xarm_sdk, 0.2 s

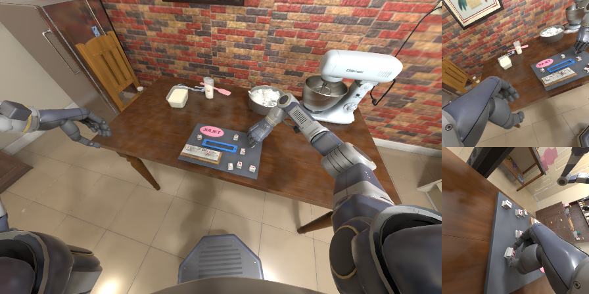R 562 -192 33, 23 20 -95, -67 74 0, 8, tips 15 29 124, 16 60 125, 6 44 72, -10 40 64, -21 39 57. L 428 344 261, -3 -26 -97, -97 25 -3, 30, tips 15 -24 124, 21 -69 125, 4 -69 125, -12 -70 122, -28 -72 109. Base. Camera 109 -4 602, 61 -4 -79, -6 -100 0
right.set_servo_cartesian([562.2, -191.8, 33.4, -179.8, 18.0, -138.1])
right.set_gripper_position(71)
right.move_thumb(15.0, 28.8, 124.2)
right.move_index(15.7, 59.7, 125.3)
right.move_middle(6.5, 44.0, 71.7)
right.move_ring(-9.7, 39.9, 63.5)
right.move_little(-20.9, 38.9, 57.1)
left.set_servo_cartesian([428.3, 344.4, 261.5, -178.0, -14.9, -105.3])
left.set_gripper_position(264)
left.move_thumb(14.6, -24.3, 124.3)
left.move_index(21.0, -69.5, 125.4)
left.move_middle(4.1, -68.8, 124.8)
left.move_ring(-12.4, -70.0, 121.6)
left.move_little(-27.7, -71.9, 108.9)
base.move(0.0, 0.0, 0.0)

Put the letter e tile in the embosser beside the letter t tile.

right.set_servo_cartesian([562.3, -191.4, 47.7, -179.8, 17.9, -138.6])
right.set_gripper_position(0)
right.move_thumb(17.0, 44.5, 120.3)
right.move_index(17.8, 46.4, 120.7)
right.move_middle(6.5, 44.0, 68.6)
right.move_ring(-9.7, 39.9, 60.5)
right.move_little(-19.9, 39.9, 54.1)
left.set_servo_cartesian([428.0, 344.2, 261.7, -178.0, -14.9, -105.3])
left.set_gripper_position(267)
left.move_thumb(14.7, -24.0, 124.4)
left.move_index(21.0, -69.6, 124.9)
left.move_middle(4.1, -69.0, 124.9)
left.move_ring(-12.5, -70.8, 121.6)
left.move_little(-27.4, -72.2, 108.9)
base.move(0.0, 0.1, 0.0)
